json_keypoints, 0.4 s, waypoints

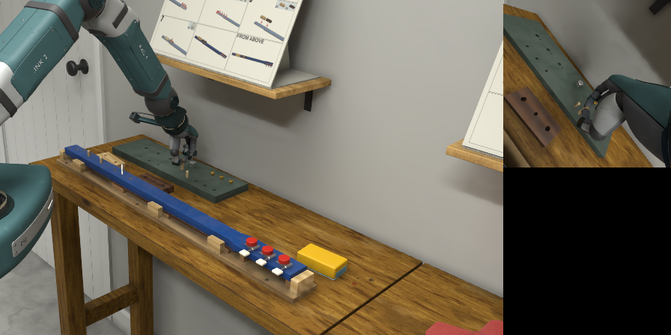R 352 567 937, 0 1 -100, 48 88 1, 0, tips 18 36 105, 19 54 108, 7 44 64. Base. Camera 486 -856 1547, 3 92 -39, 100 -1 5
{"arm": {"points": [351.6, 566.5, 1056.7, 347.1, 558.5, 936.7, 356.7, 576.1, 936.8], "thumb": [18.1, 35.8, 105.4], "index": [19.1, 54.4, 107.5], "middle": [6.6, 43.9, 64.1]}, "base": [0.0, 0.0, 0.000]}

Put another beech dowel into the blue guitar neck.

{"arm": {"points": [259.2, 559.4, 1089.7, 255.8, 550.4, 969.7, 263.1, 569.3, 969.8], "thumb": [18.3, 39.2, 104.3], "index": [19.2, 50.5, 106.5], "middle": [6.6, 44.9, 62.5]}}
